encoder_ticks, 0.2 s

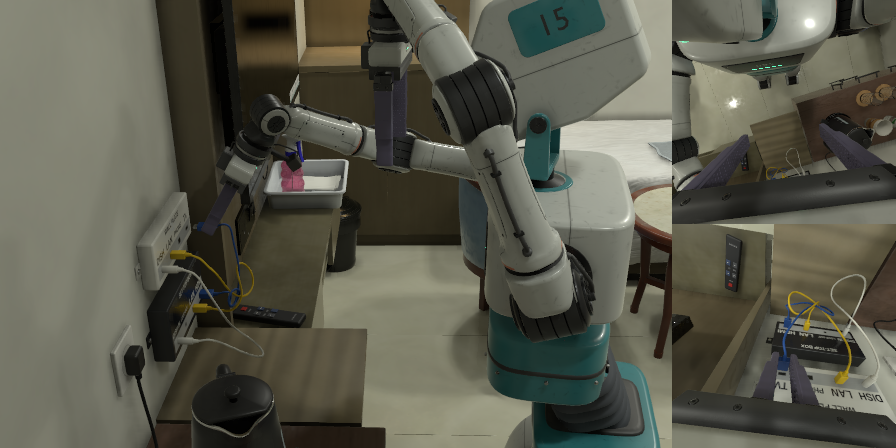R joints 92 14 -63 63 60 -90 34, 687 -93 282, 51 8 -86, -16 99 0, 20. L joints 160 8 -109 69 -23 110 -119, 304 29 508, 0 0 -100, 0 100 0, 128. Torso joints 336. Base. Camera 108 1191 909, 22 -88 -42, -97 -23 -4
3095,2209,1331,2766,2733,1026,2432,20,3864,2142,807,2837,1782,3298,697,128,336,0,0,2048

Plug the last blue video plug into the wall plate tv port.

3100,2190,1330,2722,2729,1040,2411,0,3864,2142,807,2837,1782,3298,697,128,336,0,0,2048
